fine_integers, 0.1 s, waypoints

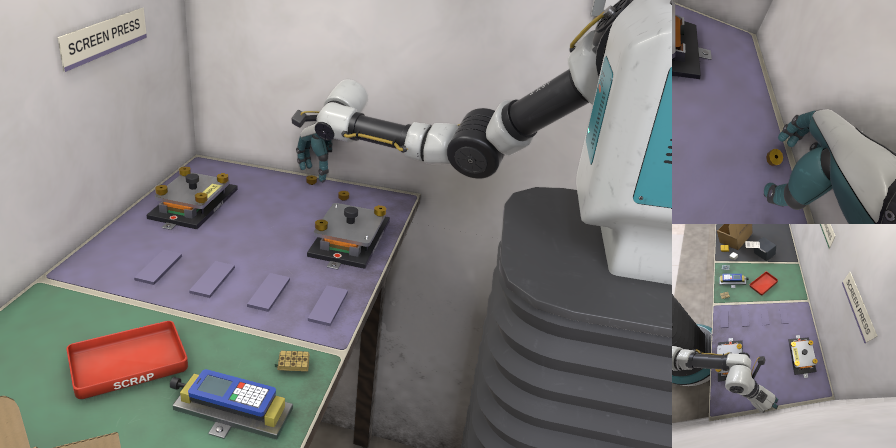R 566 -527 41, 0 0 -100, 71 -70 0, 59, tips 15 10 124, 24 83 125, 6 84 125, -10 40 66, -21 39 60. Base. Camera 197 781 687, 20 -84 -50, -97 -25 4
56622,-52746,4126,28962,12124,-35,5885,1456,974,12393,2375,8324,12528,606,8394,12481,-1005,3988,6587,-2114,3875,5978,0,0,0

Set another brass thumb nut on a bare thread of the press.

56635,-52682,4194,28905,12285,15,5868,1463,979,12395,2371,8376,12522,600,8423,12467,-1009,3998,6601,-2083,3866,5969,-11,6,2
